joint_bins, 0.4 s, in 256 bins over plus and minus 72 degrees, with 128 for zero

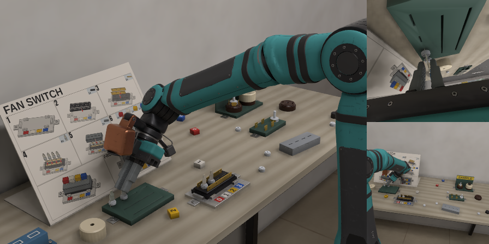R joints 9 1 117 46 71 -111, 637 59 52, 9 67 -73, -99 14 0, 12. Camera -122 951 715, 50 -77 -39, -84 -54 -3

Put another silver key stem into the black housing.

128 128 127 128 129 129 0
